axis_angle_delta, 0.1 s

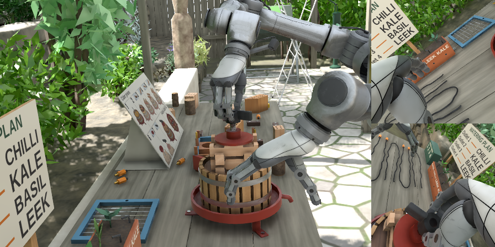R 583 61 282, -1 1 -100, 70 71 0, 27, tips 15 28 134, 26 72 135, 6 71 135, -12 47 60. L 587 389 203, 3 -1 -100, -96 27 -3, 104, tips 7 27 126, 25 -129 125, 7 -129 125, -12 -129 121. Base. Camera 833 1143 602, -11 -95 -29, -99 14 -7

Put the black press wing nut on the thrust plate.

right position: 0.0 0.1 -0.3; rotation: 0.20 -0.97 0.15 0.1; gripper: 1.3; thumb: 0.1 3.3 -1.2; index: -0.2 -1.9 -0.6; middle: -0.1 -1.5 -0.6; ring: 0.0 -0.1 0.0
left position: 0.0 0.0 0.0; rotation: 0.99 -0.16 0.04 0.1; thumb: 0.0 -0.1 0.0; middle: 0.0 0.0 0.0; ring: 0.0 -0.1 0.0
base: 0.0 0.0 0.0
